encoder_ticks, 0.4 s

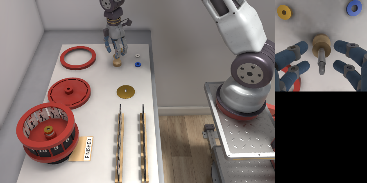R joints 35 38 99 0 43 -162, 751 -335 97, 0 0 -100, -60 80 0, 40, tips 18 -28 147, 18 28 146, -18 28 146, -18 -28 146. Torso joints 411. Base. Camera 677 619 807, -2 -70 -72, -100 3 0
2451,2483,3178,2047,2532,202,40,18,-28,147,18,28,146,-18,28,146,-18,-28,146,411,0,0,2048

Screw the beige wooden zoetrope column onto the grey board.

2452,2529,3188,2047,2474,202,40,18,-28,147,18,28,147,-18,28,147,-18,-28,147,411,0,0,2048
